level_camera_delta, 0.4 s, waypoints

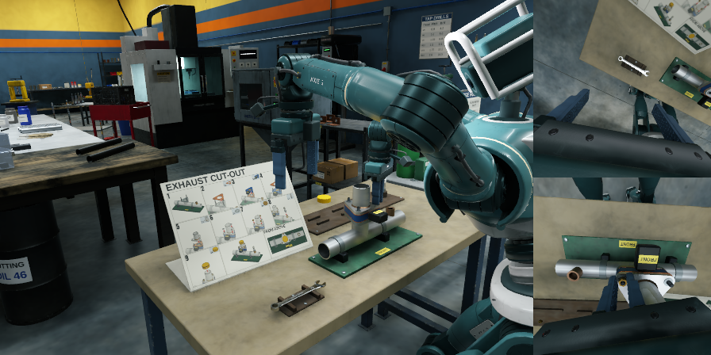R 321 401 1084, -1 100 -1, -59 -1 -81, 17. L 55 219 751, 0 100 0, 60 0 80, 110. Base. Camera 554, -1 28 96, 100 4 0

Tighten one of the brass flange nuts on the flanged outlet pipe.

R501500504500413500510 L500500500 B500500500
